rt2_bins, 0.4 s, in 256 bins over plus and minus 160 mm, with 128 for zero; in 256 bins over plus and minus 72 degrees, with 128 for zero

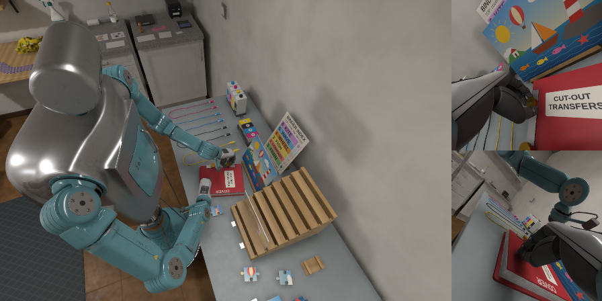R 324 54 38, 12 50 -86, 19 84 51, 0, tips 15 47 122, 24 52 126, 6 49 125. L 434 167 44, 0 1 -100, -83 -56 -1, 16, tips 18 -33 123, 23 -67 126, 6 -60 123. Base. Camera 362 -462 1020, 6 59 -80, 100 -8 1

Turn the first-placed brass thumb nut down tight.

0 128 128 128 128 128 128 255 128 128 128 128 128 128 128 128 128 128 128 128 128 128 101 255 127 128 128 128 128 128 128 128 129 128 128 128
